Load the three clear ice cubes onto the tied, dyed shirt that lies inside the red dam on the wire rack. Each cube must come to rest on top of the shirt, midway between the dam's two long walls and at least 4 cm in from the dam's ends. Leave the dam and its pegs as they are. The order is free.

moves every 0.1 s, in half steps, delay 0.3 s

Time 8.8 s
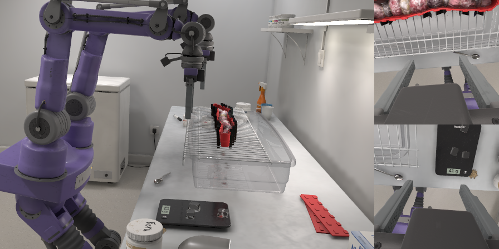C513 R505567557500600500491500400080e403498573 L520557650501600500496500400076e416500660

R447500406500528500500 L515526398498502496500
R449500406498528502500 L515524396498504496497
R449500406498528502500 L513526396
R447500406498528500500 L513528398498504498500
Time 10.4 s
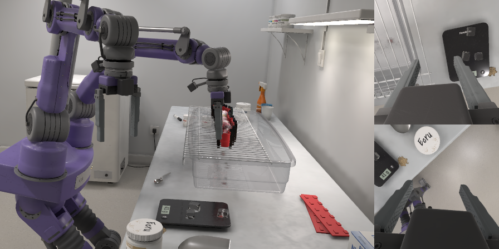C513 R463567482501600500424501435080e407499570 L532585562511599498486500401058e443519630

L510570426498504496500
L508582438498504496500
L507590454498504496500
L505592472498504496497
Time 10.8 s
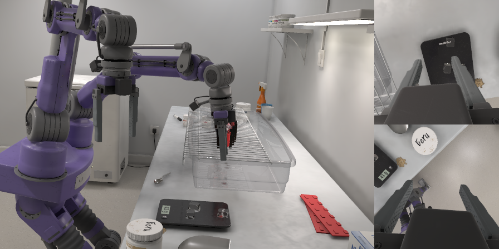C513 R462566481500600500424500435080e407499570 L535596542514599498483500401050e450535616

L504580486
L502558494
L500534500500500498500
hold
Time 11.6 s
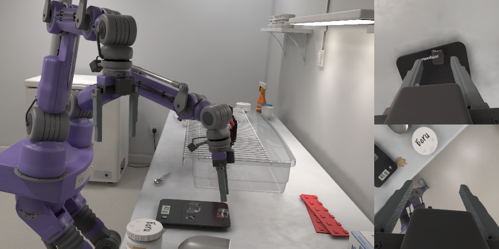C513 R462566481500600500424500435080e407499570 L536622533518598496481500402047e453547609

L500536496
L500546498
L500548500
L500542500
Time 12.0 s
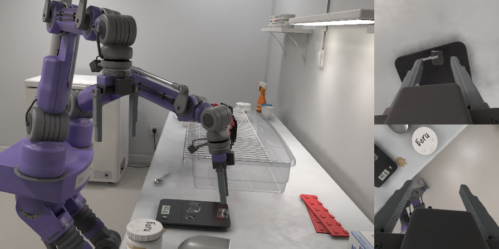C513 R462566481500600500424500435080e407499570 L536625533517599496480500402047e453548609

L500530500
L500516500
hold
hold
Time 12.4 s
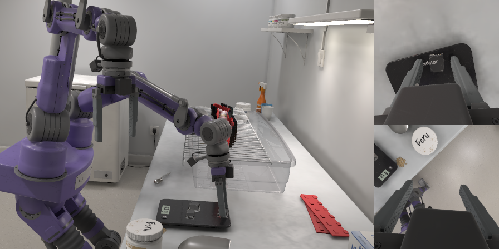C513 R462566481500600500424500435080e407499570 L536634533517599496480500402047e454552608

L500500500500500500470
hold
hold
hold
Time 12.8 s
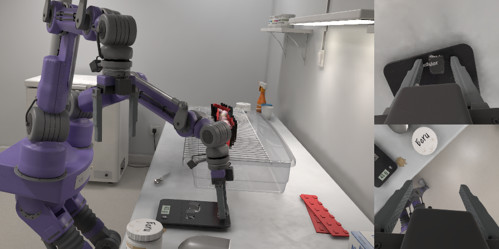C513 R462566481500600500424500435080e407499570 L536636533517599496480500402047e455552608

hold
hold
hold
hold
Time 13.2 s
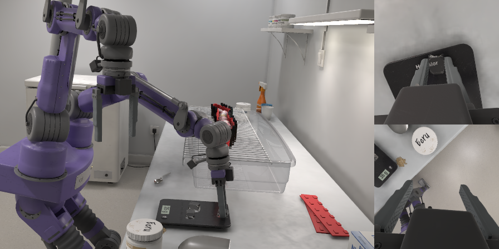C513 R462566481500600500424500435080e407499570 L536636533517599496480500402026e455552608

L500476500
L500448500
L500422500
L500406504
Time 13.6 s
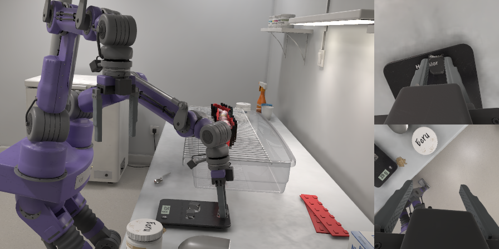C513 R462566481500600500424500435080e407499570 L536635533517599496480500402026e455552608

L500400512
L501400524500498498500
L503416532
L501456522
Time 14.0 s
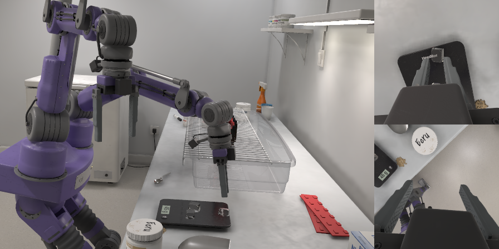C513 R462566481500600500424500435080e407499570 L536617533516599496480500402017e453548609

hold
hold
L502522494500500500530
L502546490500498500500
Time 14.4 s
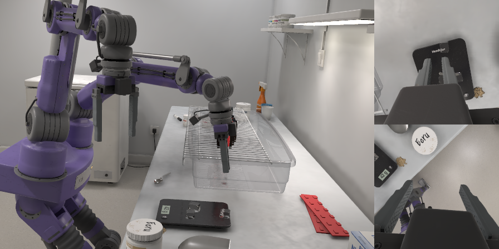C513 R462566481500600500424500435080e407499570 L536603538517598496481500402017e451540613

L504562486
L505568482500496500500
L505572482
L504572484500498500500
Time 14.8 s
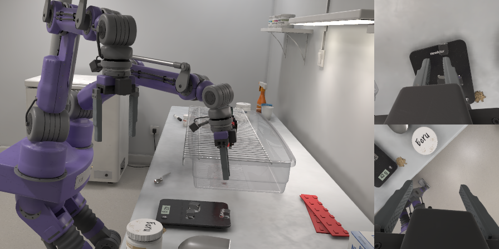C513 R462566481500600500424500435080e407499570 L537610537517598497481500402028e452542612

L502568490500498502500
L502564494
L502552496
L500538498
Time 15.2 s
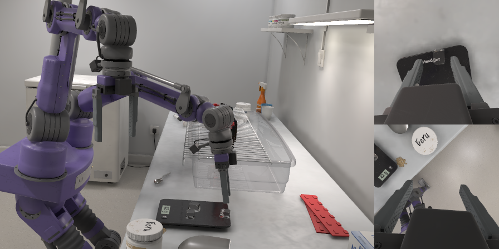C513 R462566481500600500424500435080e407499570 L538625533517598497483500401047e454550609

L500518500
L500506500
hold
L500500500500500500470
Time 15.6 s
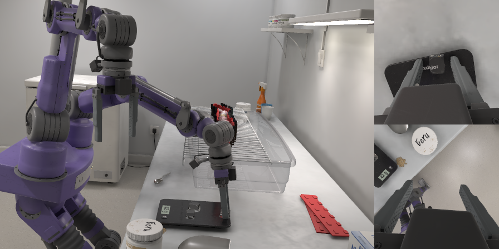C513 R462566481500600500424500435080e407499570 L538636532517599497484500401047e455555607

hold
hold
hold
hold
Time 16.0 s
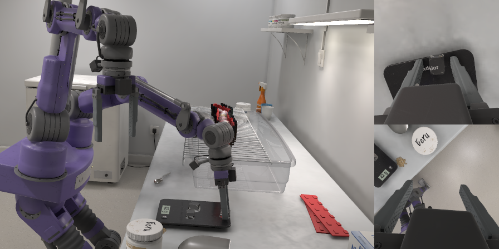C513 R462566481500600500424500435080e407499570 L538636532517599497484500401039e455556607

hold
hold
hold
L500476500
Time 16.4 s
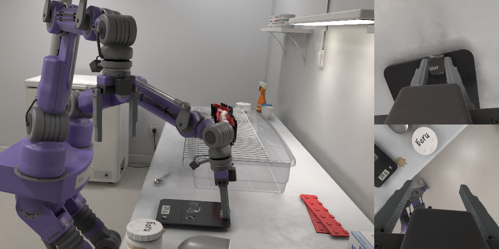C513 R462566481500600500424500435080e407499570 L538636532517599497484500401026e455556607

L500448500
L498424502
L500406504
L502398512
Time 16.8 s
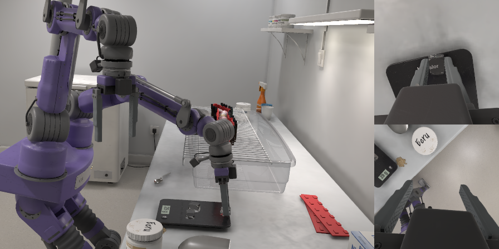C513 R462566481500600500424500435080e407499570 L538632532517599497484500401026e455555607

L501398524
L503404540
L502412554500498498500
L504424570
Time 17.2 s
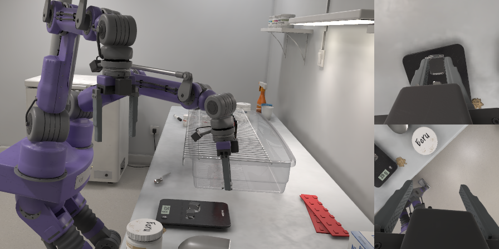C513 R462566481500600500424500435080e407499570 L538612534517599497484500401026e454549609

L506438584
L505454592
L505466600
L505476602
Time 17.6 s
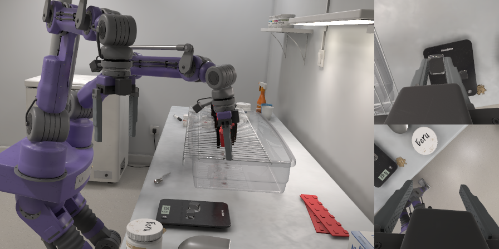C513 R462566481500600500424500435080e407499570 L539593548517598497485500401026e451535617

L505482604
L507484604
L507484604
L505486604
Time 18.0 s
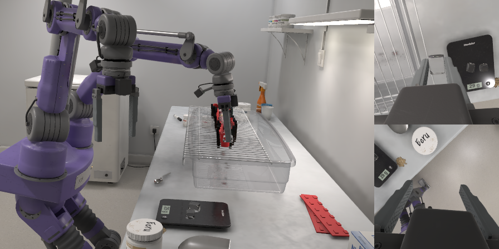C513 R462566481500600500424500435080e407499570 L540586570518598497485500401026e445521631

L505486604
L507488606502498500500
L507492606
L507496606
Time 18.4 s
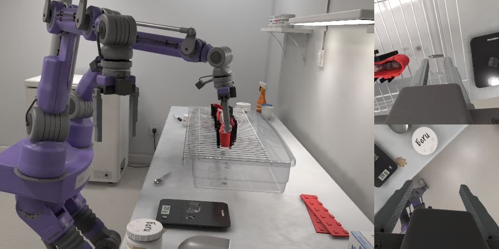C513 R462566481500600500424500435080e407499570 L541583593518598497485500401026e440512642

L505498606
L505500604
L507500604
L507500606
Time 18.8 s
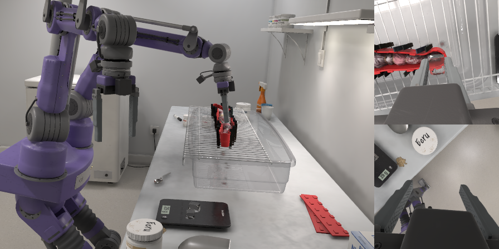C513 R462566481500600500424500435080e407499570 L543581616517598497485500401026e434508651

L507500606
L505500606
L505500606
L507500604500498500500
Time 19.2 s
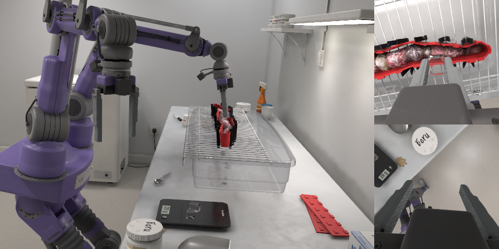C513 R462566481500600500424500435080e407499570 L544581640517598497485500401026e431506657

L507500606
L505500606
L505500606
L507500604
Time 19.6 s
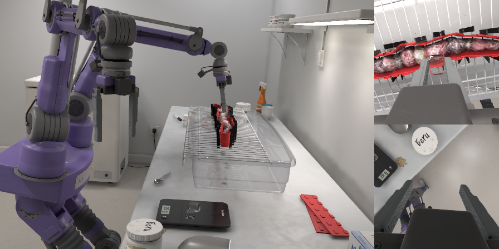C513 R462566481500600500424500435080e407499570 L545581663517598497486500401026e431505661

L507500604
L505508600
L503518588
L502530556
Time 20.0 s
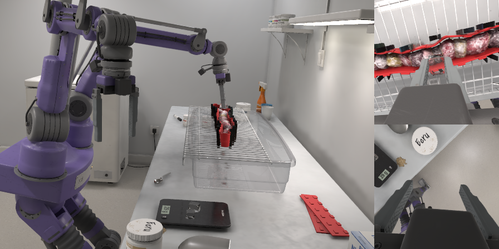C513 R462566481500600500424500435080e407499570 L547581687517598497486500401026e434507666

L501534524
L502522506
hold
hold
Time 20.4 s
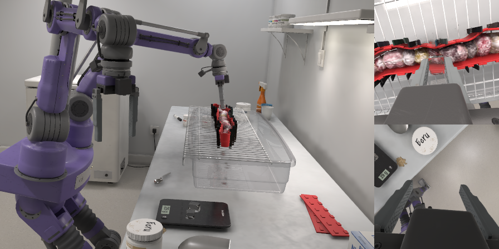C513 R462566481500600500424500435080e407499570 L547586703517598497486500401026e438510671

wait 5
L500502500
L502506500
L502508500
L502510500
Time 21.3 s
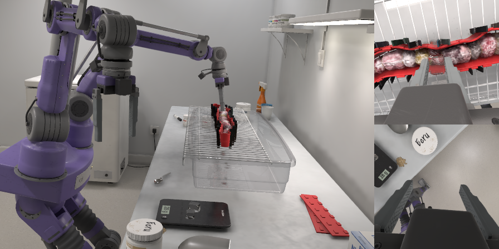C513 R462566481500600500424500435080e407499570 L547588703517598498486500401026e439510671

L500510500
L500510500
L500510500
L500510500
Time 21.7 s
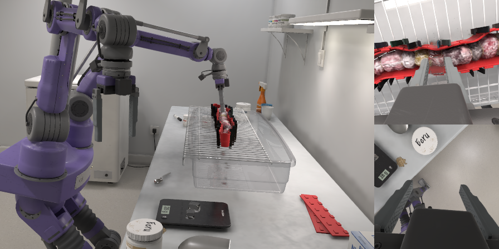C513 R462566481500600500424500435080e407499570 L548590703517598498486500401026e440511672

L500510500
L500510500
L500510500
L500510500
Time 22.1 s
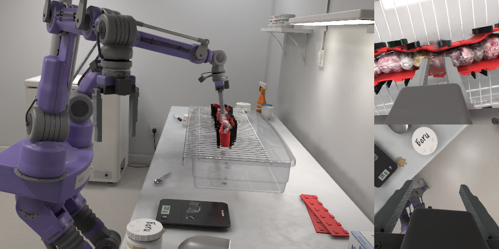C513 R462566481500600500424500435080e407499570 L548592703518598498486500401026e440511672

L500508500
L500504500
hold
hold
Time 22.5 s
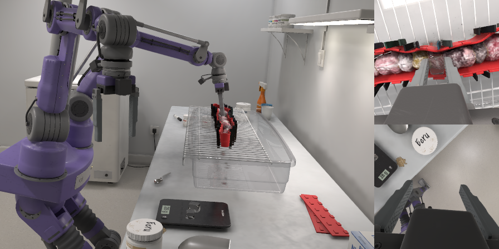C513 R462566481500600500424500435080e407499570 L548594703517598498486500401026e440511672

L502502500500500500510
L502502500500500500509
hold
L500502500
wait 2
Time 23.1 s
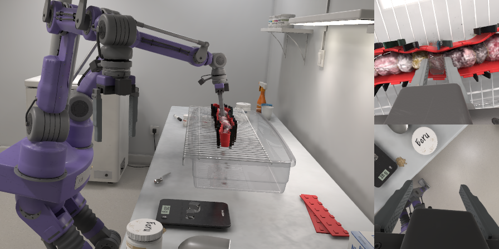C513 R462566481500600500424500435080e407499570 L548594703517598497486500401030e440511672

L500480498
L500456494
L495442476502500502500
L489444450502502502500
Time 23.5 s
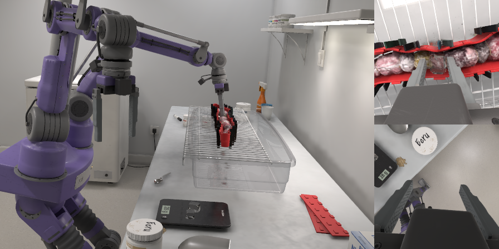C513 R462566481500600500424500435080e407499570 L548594703517598497486500401035e440511672

L484466422500502502500
L481488403500502502500
L479500397502504504500
L479502395
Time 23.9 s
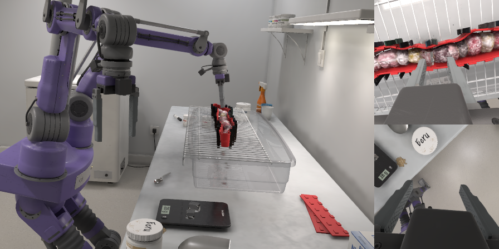C513 R462566481500600500424500435080e407499570 L546583695516599498485500401035e437509669

L481502395500504502500
L479500395500504504500
L479500395
L479500395500502504500
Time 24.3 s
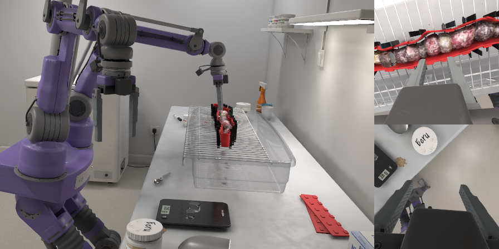C513 R462566481500600500424500435080e407499570 L542582672514599499483501401035e431505664

L479502397500504504500
L479502395
L479500395498504502500
L479500395498504504500
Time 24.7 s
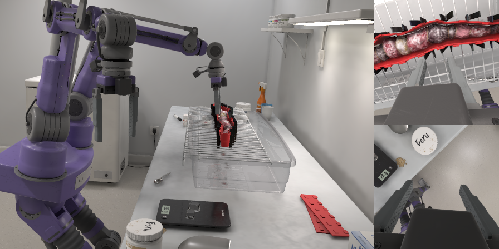C513 R462566481500600500424500435080e407499570 L537582649511599499481501402035e428504659

L479502395500504504500
L479502395
L479504395500502502500
L479506397500504504500
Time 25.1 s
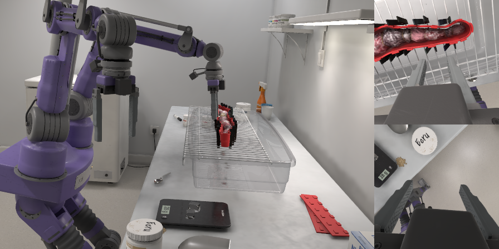C513 R462566481500600500424500435080e407499570 L532582626509600499478501402035e427504656

L481510397
L481512397500504502503
L479516397500504504500
L479520397
